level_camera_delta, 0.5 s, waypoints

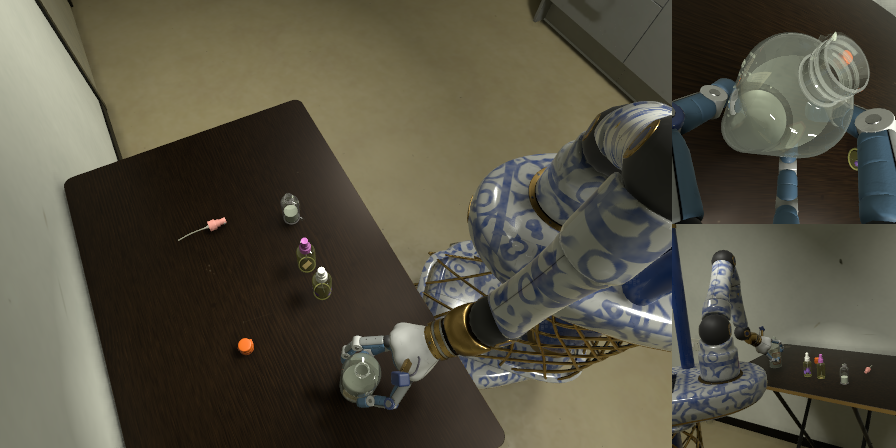R 44 773 143, -78 61 -16, -23 -3 97, 55, tips 0 -50 146, 19 18 144, -24 19 144. Camera 859, 1 88 48, 100 -1 0

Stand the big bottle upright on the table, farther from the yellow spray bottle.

R500505500500500500485t500522496i488486493m512488494
